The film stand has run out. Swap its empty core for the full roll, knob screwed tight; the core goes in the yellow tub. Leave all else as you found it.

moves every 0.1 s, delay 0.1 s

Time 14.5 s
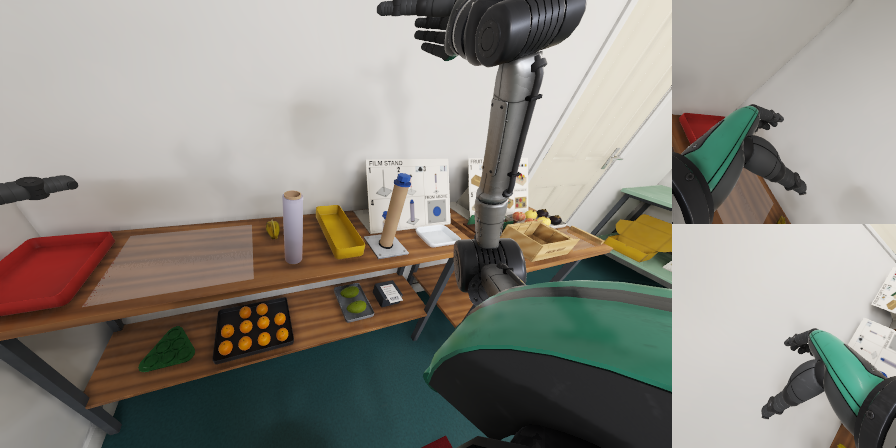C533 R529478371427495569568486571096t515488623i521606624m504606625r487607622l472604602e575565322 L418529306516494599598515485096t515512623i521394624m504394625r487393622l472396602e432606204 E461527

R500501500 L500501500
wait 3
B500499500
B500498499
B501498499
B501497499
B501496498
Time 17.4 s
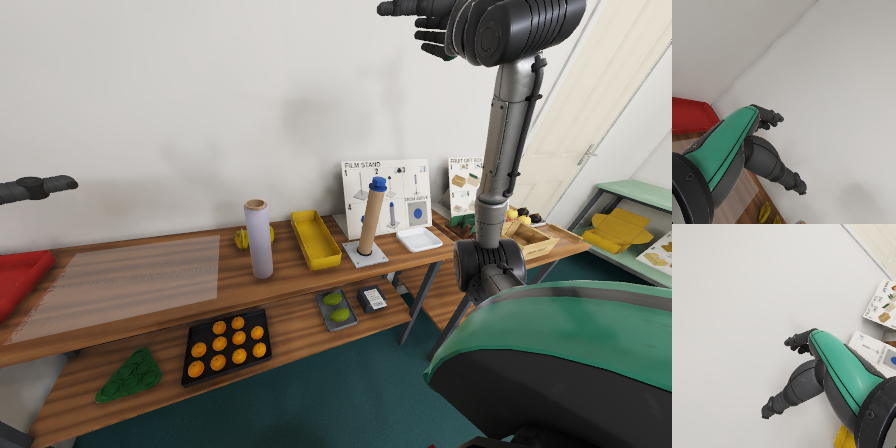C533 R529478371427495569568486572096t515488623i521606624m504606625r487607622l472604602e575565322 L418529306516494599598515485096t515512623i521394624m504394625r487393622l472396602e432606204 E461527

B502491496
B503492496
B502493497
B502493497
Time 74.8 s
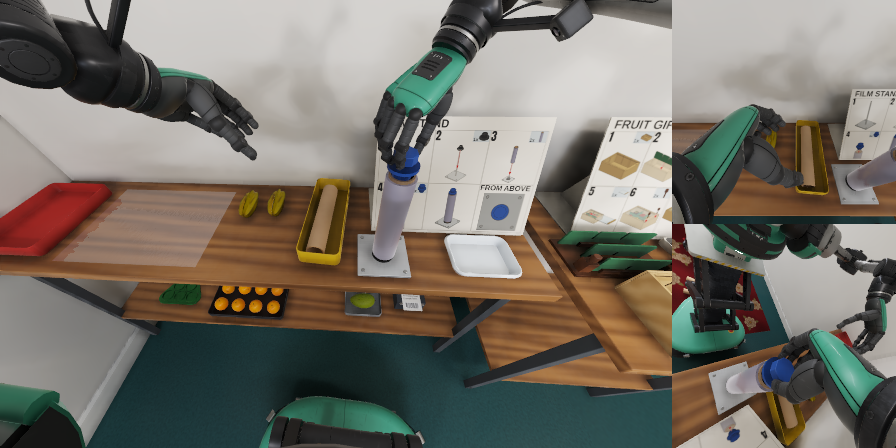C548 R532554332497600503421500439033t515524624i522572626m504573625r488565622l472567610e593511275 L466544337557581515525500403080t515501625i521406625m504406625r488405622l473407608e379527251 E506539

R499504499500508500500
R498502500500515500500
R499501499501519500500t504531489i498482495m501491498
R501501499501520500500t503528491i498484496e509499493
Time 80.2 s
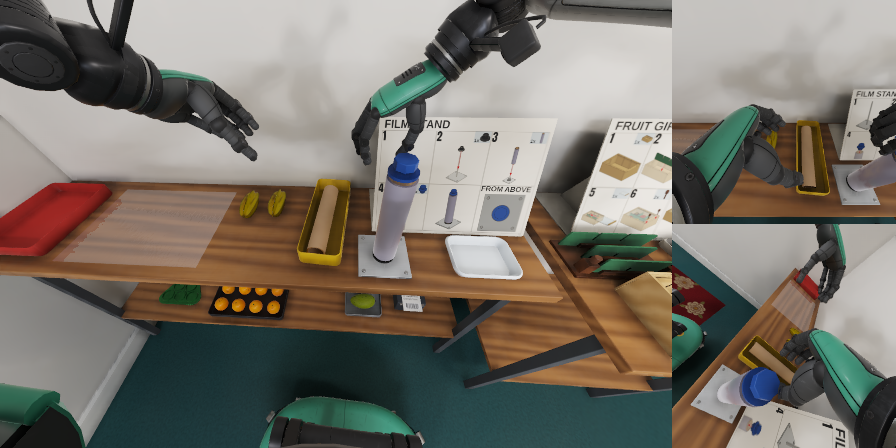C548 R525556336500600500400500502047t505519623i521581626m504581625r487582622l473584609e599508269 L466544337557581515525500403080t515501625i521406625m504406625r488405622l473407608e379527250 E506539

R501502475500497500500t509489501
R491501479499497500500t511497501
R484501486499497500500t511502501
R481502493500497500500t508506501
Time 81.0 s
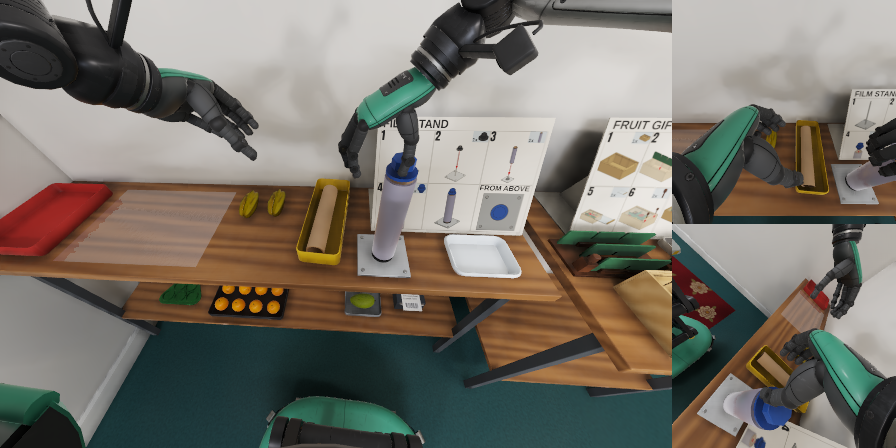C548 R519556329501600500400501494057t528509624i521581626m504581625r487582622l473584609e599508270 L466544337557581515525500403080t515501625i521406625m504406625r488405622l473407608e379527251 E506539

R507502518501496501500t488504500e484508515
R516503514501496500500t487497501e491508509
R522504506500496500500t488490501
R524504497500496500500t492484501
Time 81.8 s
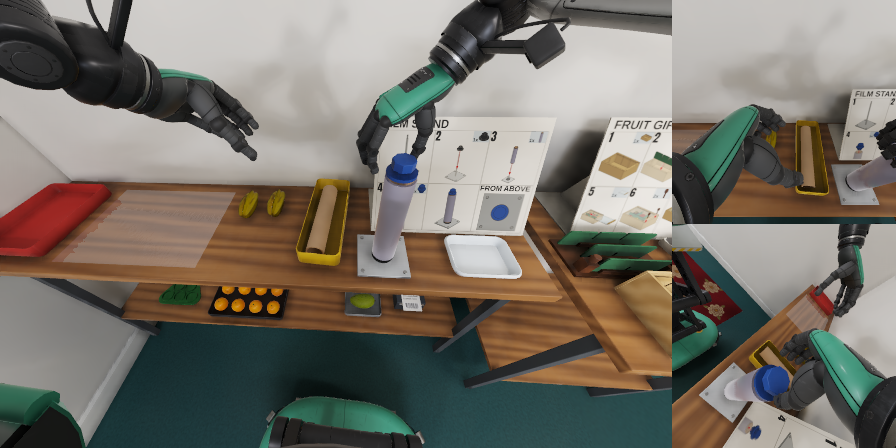C548 R527557331500600501401500484061t504505623i521581626m504581625r487582622l473584609e599510269 L466544337557581515525500403080t515501625i521406625m504406625r488405622l473407608e378527251 E506539

R488502483500497500500t512503501
R483502490500497500500t509507501
R481501497500496500500t505510501e482501514
R483500504500496500500t501513500e477500517
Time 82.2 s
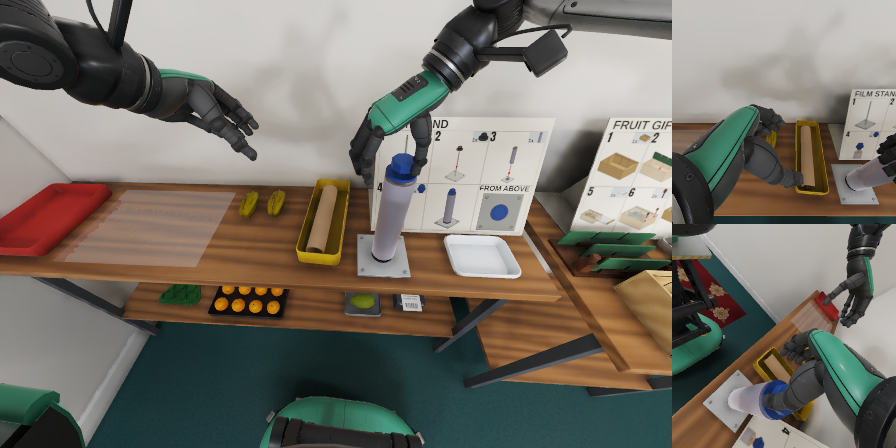C548 R523557326500600500402500479065t521501624i521581626m504581625r487582622l473584609e601510269 L466544337557581515525500403080t515501625i521406625m504406625r488405622l473407608e379527251 E506539

R487501511500496500500t497513500
R495501517500496500500t495509500
R503502519500496500500t492503500
R512502516500496501500t490496500
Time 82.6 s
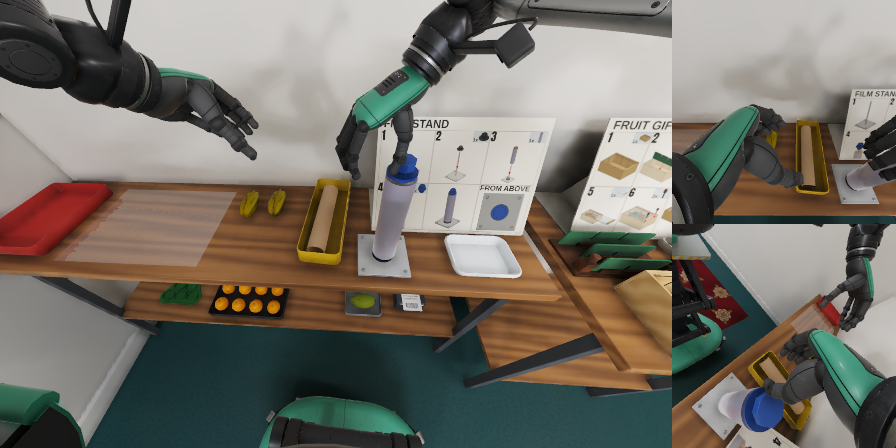C548 R519556330501600500403501475044t527522623i521581626m504581625r487582622l473584609e595509273 L466544337557581515525500403080t515501625i521406625m504406625r488405622l473407608e379527251 E506539

R520503510500496501500t488489501
R524503501500497500500t488484501
R525504492500497500500t493478502
R520504488500497500500t501476502
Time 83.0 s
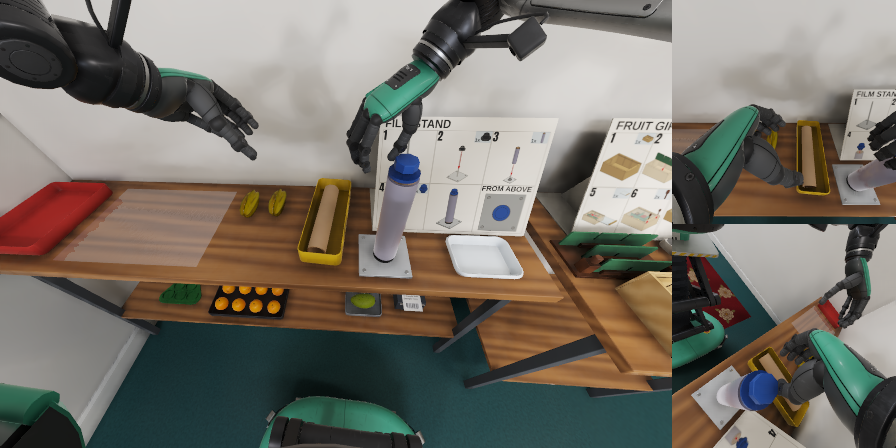C548 R524556333500600500405500470041t504525622i521581626m504581625r487582622l473584609e595511274 L466544337557581515525500403080t515501625i521406625m504406625r488405622l473407608e380527250 E506539

Rt507483501
Rt510493501
Rt511498501
Rt509504501
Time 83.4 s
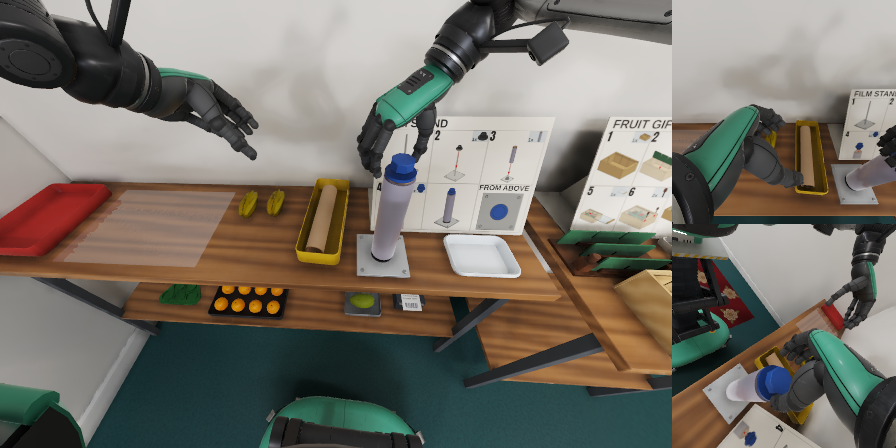C548 R527557331500600500405500468063t509503623i521581626m504581625r487582622l473584609e597512272 L466544337557581515525500403080t515501625i521406625m504406625r488405622l473407608e378527251 E506539

Rt508507501
Rt505510501
Rt504511501
Rt503512500
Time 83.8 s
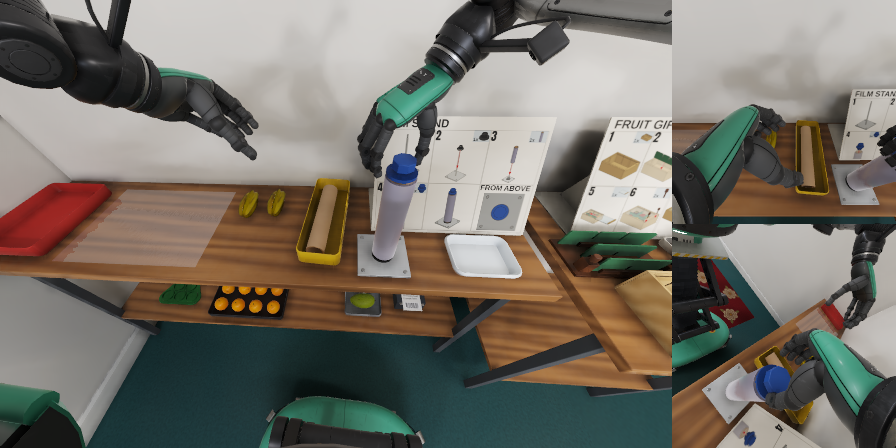C548 R527557331500600500405500468062t516504624i521581626m504581625r487582622l473584609e597512272 L466544337557581515525500403080t515501625i521406625m504406625r488405622l473407608e379527251 E506539

R499500497t503512500
Rt503513500
R498500496t502514500
R498500490t502515500e495500504
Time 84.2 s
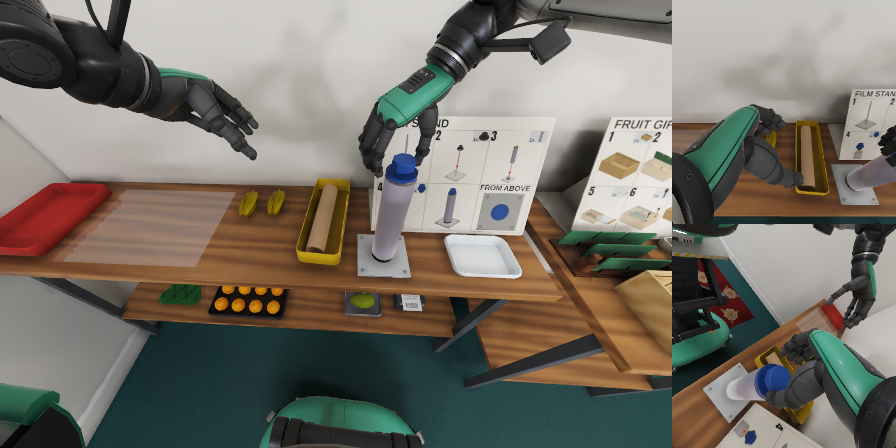C548 R528557331500600500405500468060t516506624i521581626m504581625r487582622l473584609e597512272 L466544337557581515525500403080t515501625i521406625m504406625r488405622l473407608e379527251 E506539

R497501483t502516499e500499500
R493501481t502517499
R487501483t500517499
R483501489t497514499
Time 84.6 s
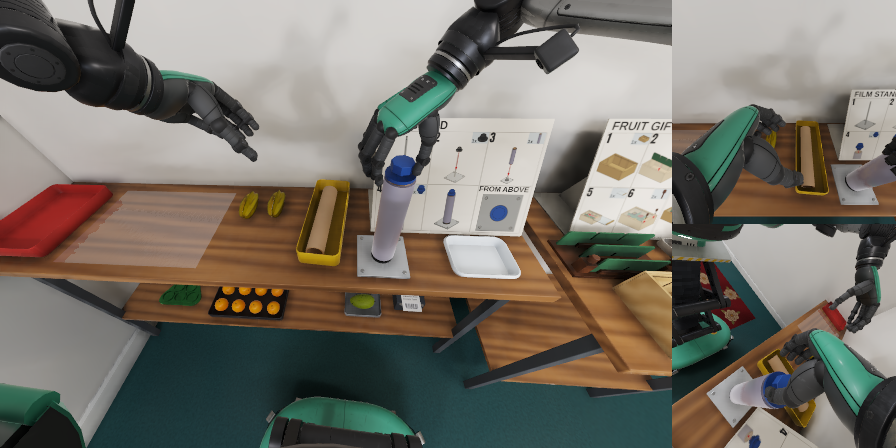C548 R527558327500600500405500468053t521513624i521581626m504581625r487582622l473584609e600511270 L466544337557581515525500403080t515501625i521406625m504406625r488405622l473407608e378527251 E506539

R481501496t495509499
R483501504t495501500
R485501509t494497500
R484501507500496500500t495494500
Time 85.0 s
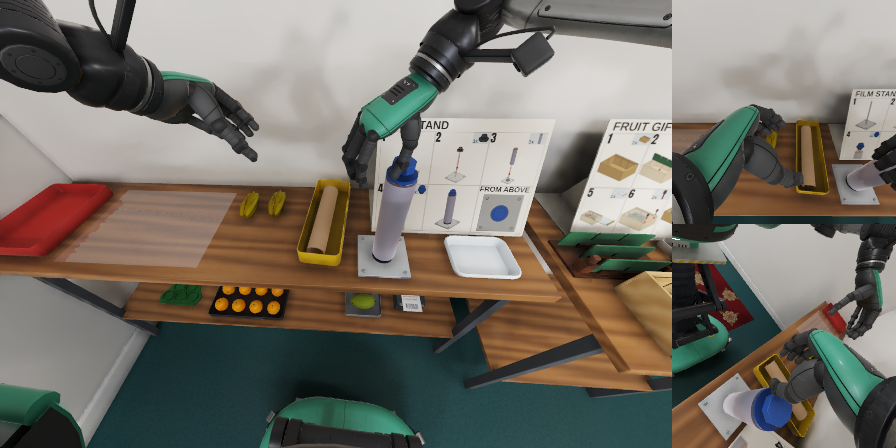C548 R520558326500600500405500468042t518524624i521581626m504581625r487582622l473584609e598511272 L466544337557581515525500403080t515501625i521406625m504406625r488405622l473407608e379527251 E506539

R482501503500491500500t495491500e472505518
R490501510500488500500t499492501
R503500522501488500500t501494501e466517521
R521499523500489500500
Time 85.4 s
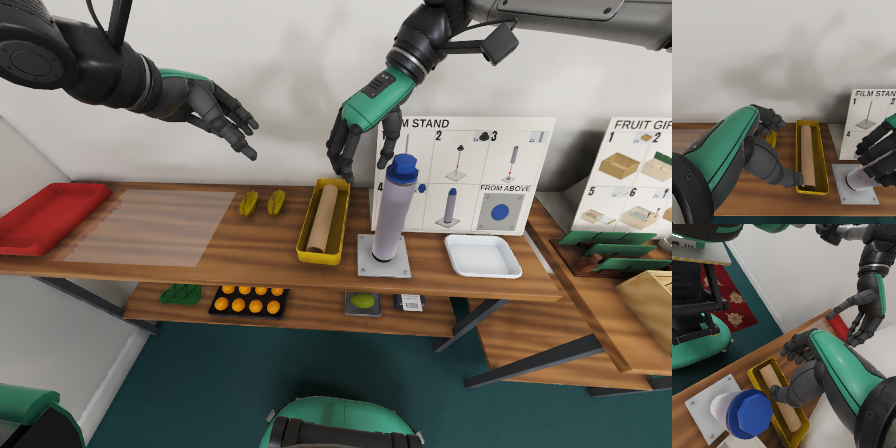C548 R515557330500600500410500457051t513515624i521581626m504581625r487582622l473584609e590511277 L466544337557581515525500403080t515501625i521406625m504406625r488405622l473407608e379527251 E506539

R533501514500489500500t501498500
R538502498500489500500t501499500
R535501485500490500500t501503500i500498500m500498500r500498500l500497500
R522500483500493499500t500509500i500492500m500492500r500492500l500491500
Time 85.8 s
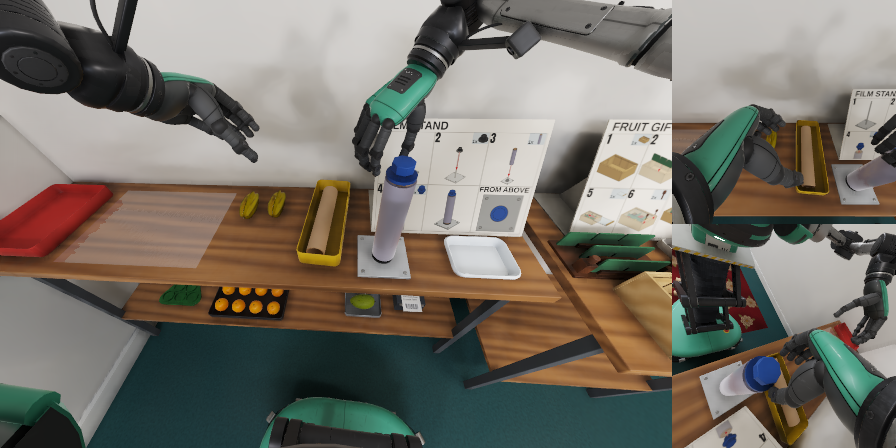C548 R528558335499600500418500443053t515513625i521581626m504581625r487582622l473584609e587516279 L466545337557581515525500403080t515501625i521406625m504406625r488405622l473407608e379527251 E506539

R509500490t500512500i500488500m500488500r500488500l500487500
R501500496500498499500t500511500i500488500m500488500r500487499l500488500
R499501498t500498500i500487500m500488500r500487499l500488500
R499501498t501505498i499497499m500499499r500496500l500497500
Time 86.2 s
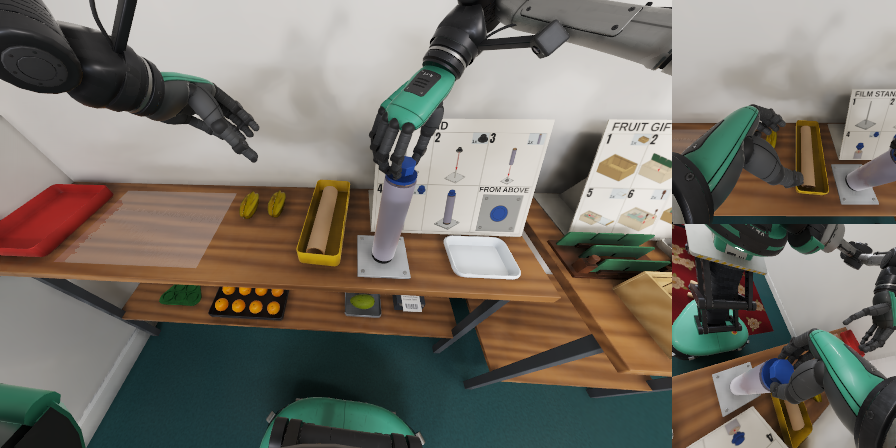C548 R532558332500600500421500439036t515520625i522570626m504571626r487568622l472569609e592517277 L466545337557581515525500403080t515501625i521406625m504406625r488405622l473407608e379527251 E506539

Rt501520495i499493497m500498498
Rt502534490i499489495m500497497
Rt503535489i499485496m500493498
Ri499482495m500490497r500499500l500499500
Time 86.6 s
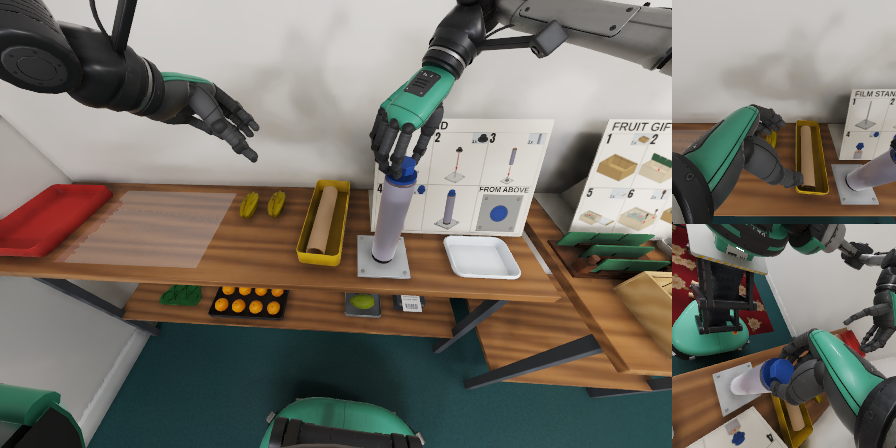C548 R532558332500600500421500439034t515522624i521571625m504572625r487566622l472568609e591517277 L466545337557581515525500403080t515501625i521406625m504406625r488405622l473407608e378527251 E506539

R498500497500503500500t502531490
R498501498500510500500m501489497e498500501
R498501498501517501500m501490497
R499501498501523501500
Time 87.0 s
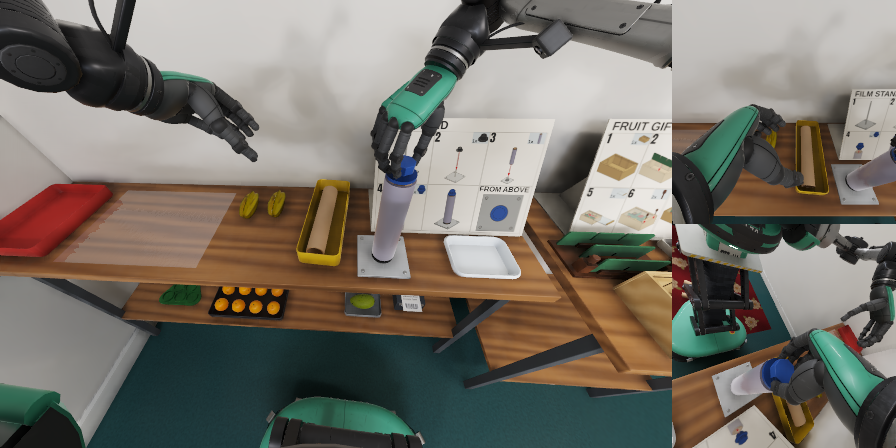C548 R532558332500600500416500446033t515522624i521570625m504571625r487565622l472567609e593516277 L466544337557581515525500403080t515501625i521406625m504406625r488405622l473407608e379527251 E506539

R499501498500526500500
R499501499500528500500e513499491
R499501499500528500500
R499501499501528501500
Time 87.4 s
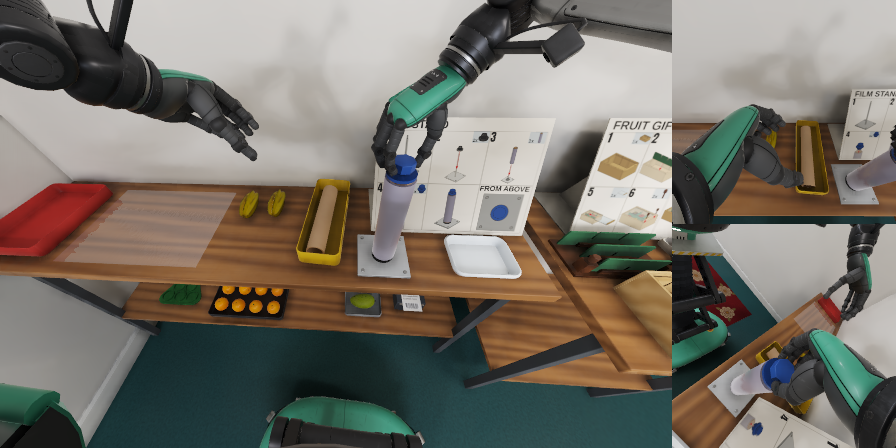C548 R532558332500600500402500479033t514522624i521570625m504572625r487565622l472567609e601515271 L466544337557581515525500403080t515501625i521406625m504406625r488405622l473407608e379527251 E506539

R500501499501527501500e510495489
R500501500501527501500
R500501500500528500500t507531490
R501501500500528500500
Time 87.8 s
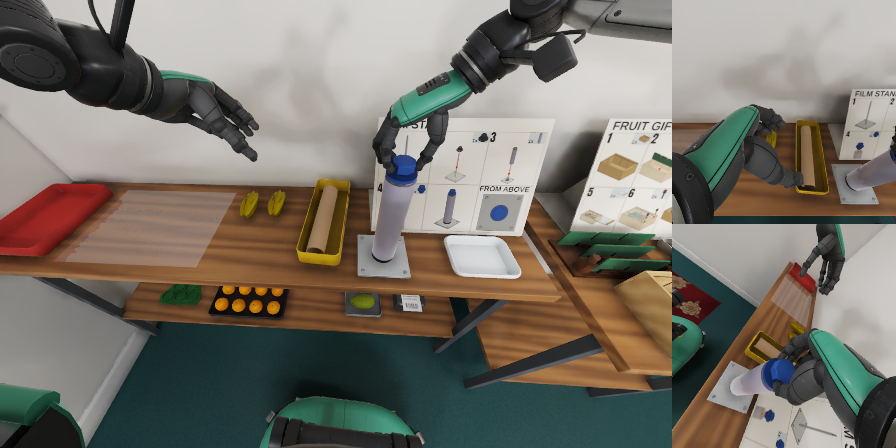C548 R532558332500600500401500516033t511523624i522570625m504572625r487565622l472567609e607512264 L466544337557581515525500403080t515501625i521406625m504406625r488405622l473407608e379527251 E506539

R501501501501528500500e502488491
R502501501501528500500t510531490m500488496
R502501501501529500500
R503501501500529500500t513531490m500487496
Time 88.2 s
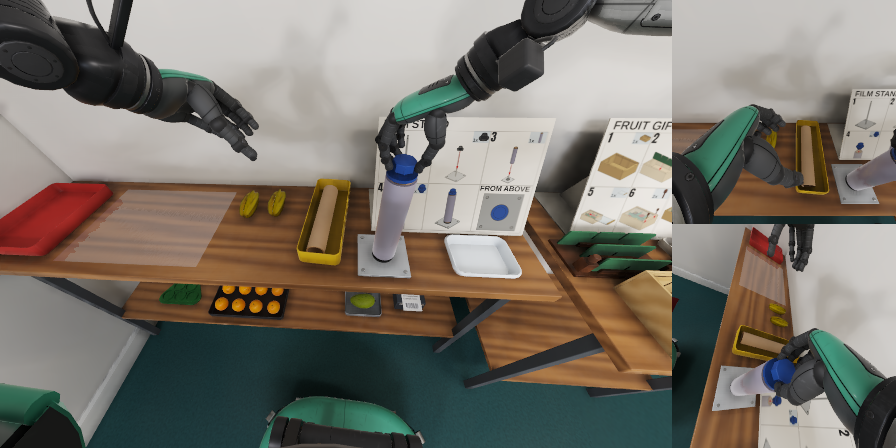C548 R531557332500600500414500552033t509523624i523570625m504573625r487565622l472567609e611507258 L466544337557581515525500403080t515501625i521406625m504406625r488405622l473407608e379527251 E506539

R503501501500526500500
R503501501501519499500e491486501
R504501501501514499500t517531490
R504501501500512499500
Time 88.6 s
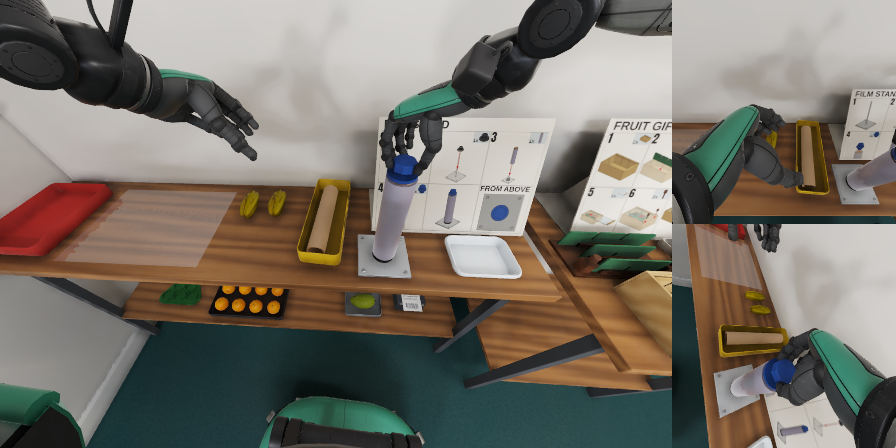C548 R531558332499600500433499574032t506524623i523569625m505573625r487565622l472567609e610501254 L466544337557581515525500403080t515501625i521406625m504406625r488405622l473407608e379527251 E506539

R505501501500512499500t519531490i497482495
R505501501500511499500t520531489
R501502499500497500500 L501501499
Rt522531489i496482494m499486495
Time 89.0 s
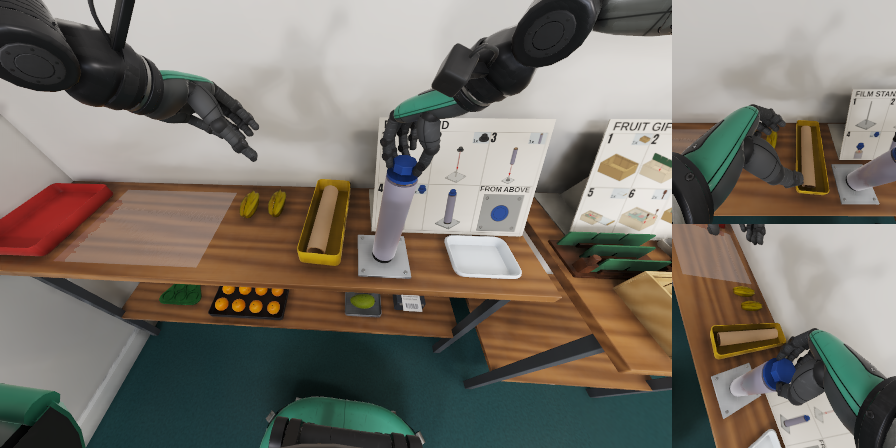C548 R531558332499600500441499581032t507524623i524569625m505573626r487565622l472567609e609498253 L466544337557581515525500403080t515501625i521406625m504406625r488405622l473407608e379527251 E506539

hold
hold
Rt521532489i496481494m500487496
Rt512520495i498488497m500492498
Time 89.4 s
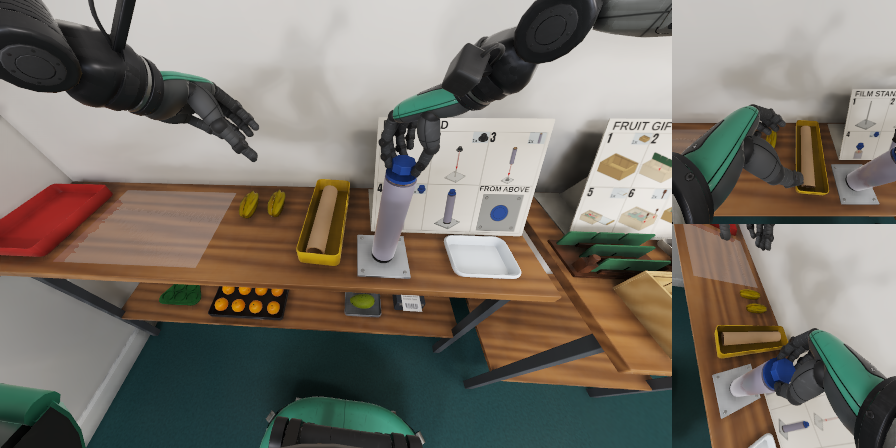C548 R531558332499600500435499576032t509524624i523570625m504573625r487565622l472567609e609500254 L466544337557581515525500403080t515501625i521406625m504406625r488405622l473407608e379527251 E506539

Rt503504500i500498500m500499500
R501501499t500499500i501501500m500501500r500501500l500501500
Rt501499500i500502500m500501500r500502500l500502500
R501501498500502500500t501499500i500502500m500502500r500503500l500503500
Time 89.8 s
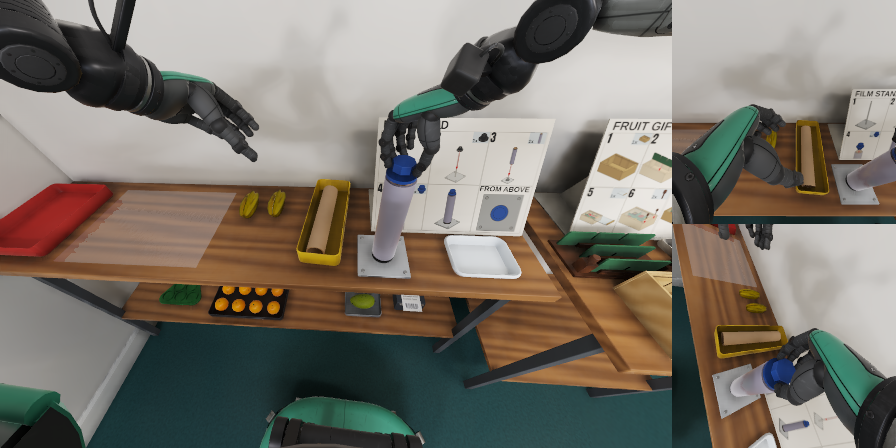C548 R531558332499600500436499577036t508522624i524571626m504575626r487565622l472567609e609500254 L466544337557581515525500403080t515501625i521406625m504406625r488405622l473407608e379527251 E506539

Rt501498500i500502500m500502500r500503500l500503500
Rt502492500i499507500m500507500r500510500l500511500
Rt504488500i499513499m500511499r500511500l500516500
Rt504485500i498516499m500515499r500516500l500518499
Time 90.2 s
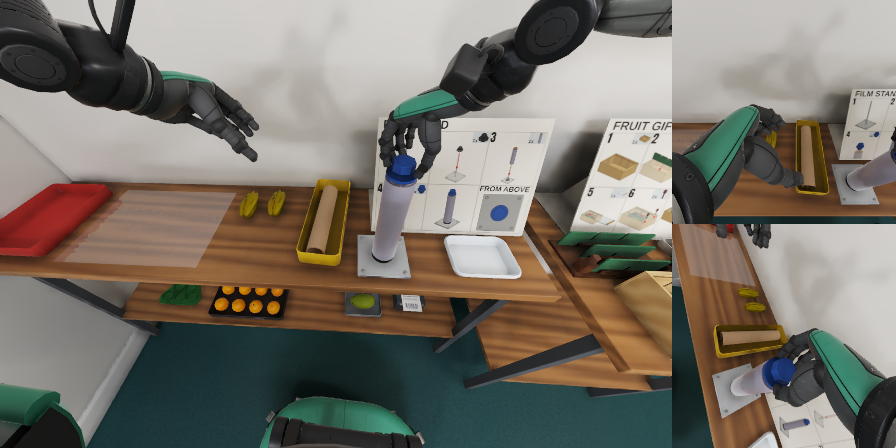C548 R531558332499600500437499578047t510517624i523577626m504580626r487573622l472576609e609500253 L466544337557581515525500403080t515501625i521406625m504406625r488405622l473407608e379527251 E506539

Rt504485501i498515500m500516500r500516501l500516498
Rm500509500r500515500
Rm500503500
Rt501499500m500498500l500502499
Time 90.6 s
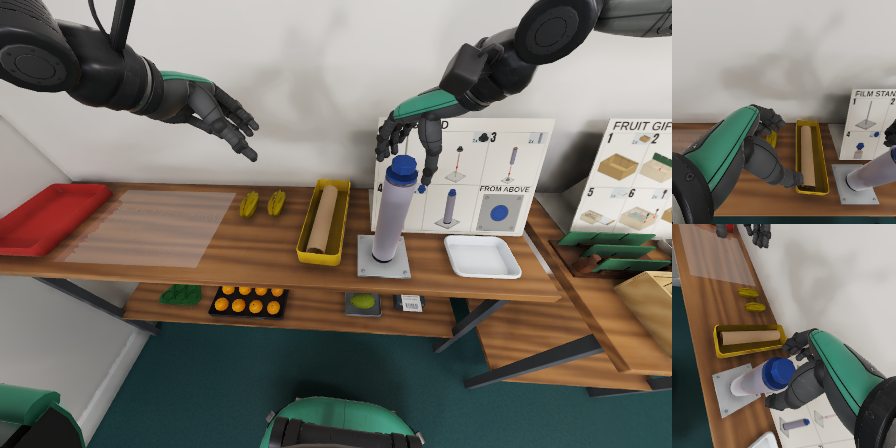C548 R531558332499600500437499578080t514500625i521594626m504596625r487592622l472594607e609499253 L466544337557581515525500403080t515501625i521406625m504406625r488405622l473407608e379527251 E506539

Rr500502499
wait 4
R500498499
R500493498
R500484498
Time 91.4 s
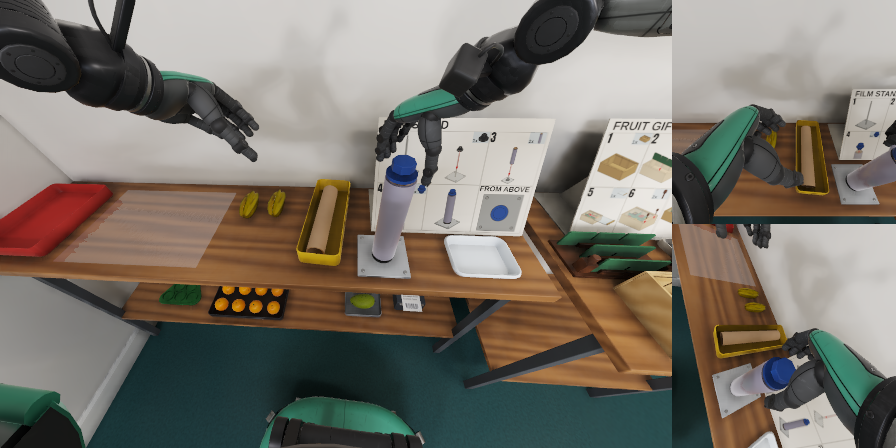C548 R531557332499600500437499578080t515500625i521595626m504594625r487595621l472596606e609499253 L466544337557581515525500403080t515501625i521406625m504406625r488405622l473407608e379527251 E506539

R502474497501500500500e494495503
R507468497503500499500
R516471496506500498500
R527478496510500498500
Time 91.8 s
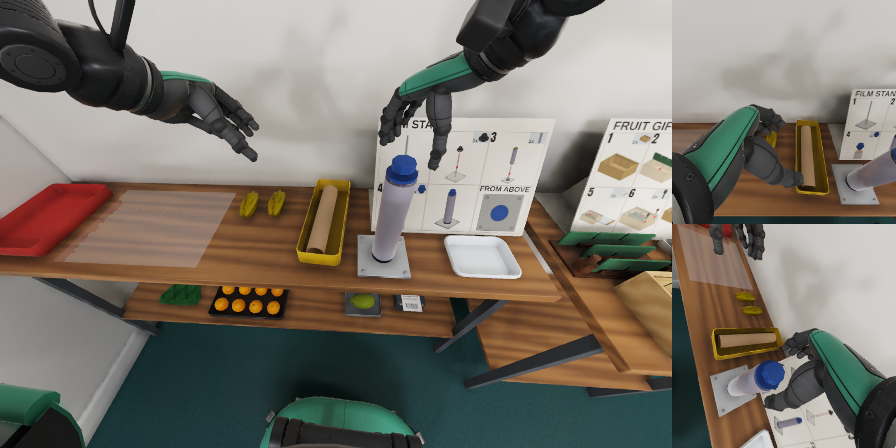C548 R532548332499600502437498578080t515500625i521595626m504594625r487595621l472596606e609497251 L466544337557581515525500403080t515501625i521406625m504406625r488405622l473407608e379527251 E506539

R537485495514500497500
R544489495516500497500
R545491494517500496500
R546492495517500496500
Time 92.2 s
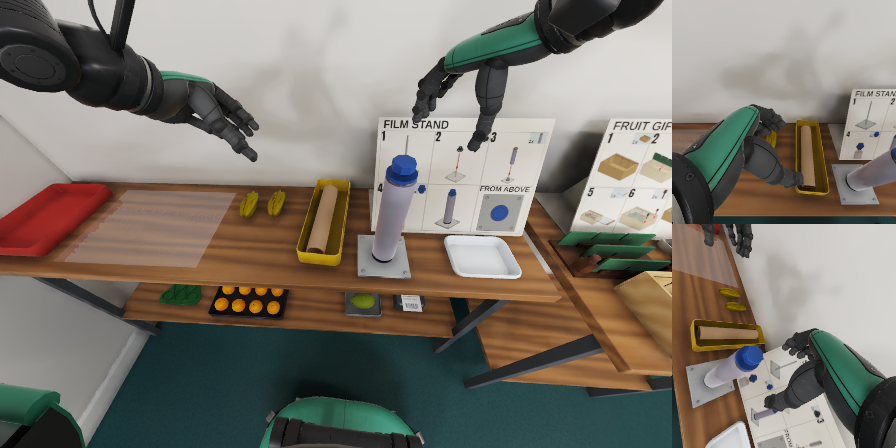C548 R546541331503598520437486577080t515500625i521595626m504594625r487595621l472596606e619503240 L466544337557581515525500403080t515501625i521406625m504406625r488405622l473407608e379527251 E506539

R545492495517500496500
R544493495517500496500
R541493495516500496500
R536494495514500497500
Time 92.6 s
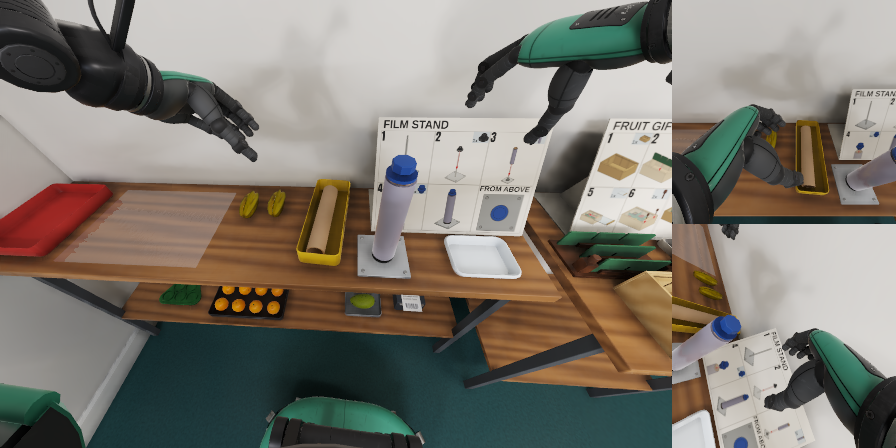C548 R564537331508590543436471571080t515500625i521595626m504594625r487595621l472596606e628517226 L466544337557581515525500403080t515501625i521406625m504406625r488405622l473407608e379527251 E506539

R526496496510500498500
R515498497505500498500
R506499498502500499500
R501500499
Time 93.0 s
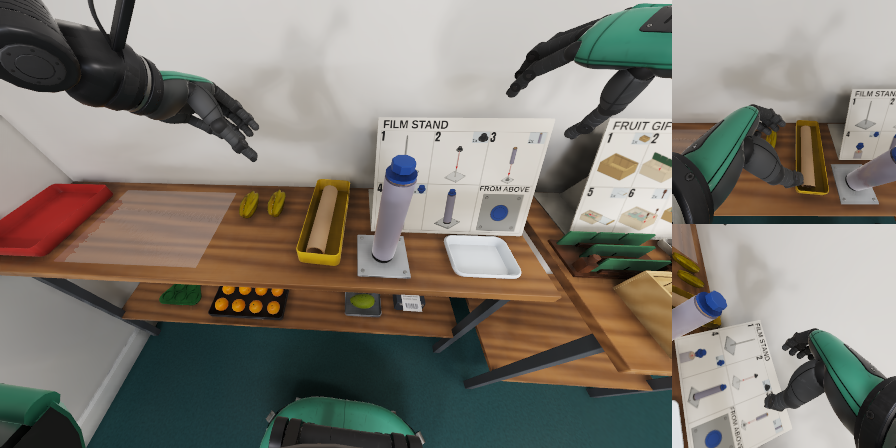C548 R576535330511582556435463567080t515500625i521595626m504594625r487595621l472596606e630528218 L466544337557581515525500403080t515501625i521406625m504406625r488405622l473407608e379527251 E506539

hold
hold
hold
hold
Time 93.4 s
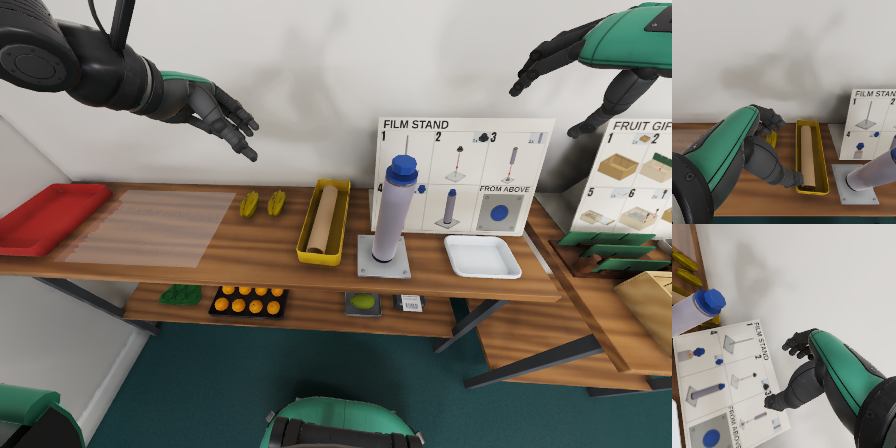C548 R576534331511582556435463566080t515500625i521595626m504594625r487595621l472596606e630528217 L466544337557581515525500403080t515501625i521406625m504406625r488405622l473407608e379527251 E506539

hold
hold
hold
hold
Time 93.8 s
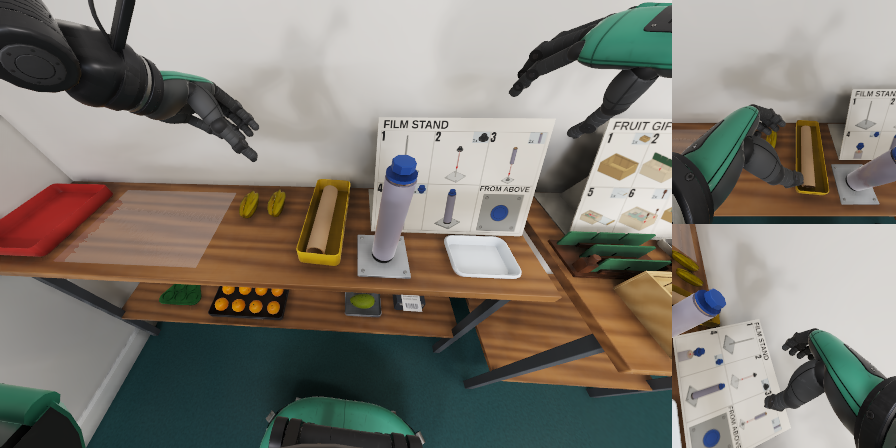C548 R576534331511582556435463567080t515500625i521595626m504594625r487595621l472596606e630528217 L466544337557581515525500403080t515501625i521406625m504406625r488405622l473407608e379527251 E506539

done
